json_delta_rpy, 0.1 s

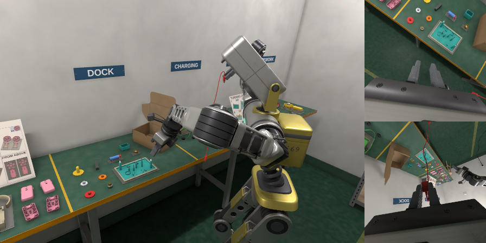R 209 -257 1289, 65 30 -69, -42 91 0, 16. L 456 139 1041, 45 -14 -88, -30 -95 0, 25. Base. Camera 226 870 1507, 16 -90 -40, -98 -19 5

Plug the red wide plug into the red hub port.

{"right": {"position": {"x": 0.3, "y": -0.6, "z": 0.1}, "grip": 0.00}, "base": {"forward": 0.5, "left": 0.0, "turn_left": -2.5}}
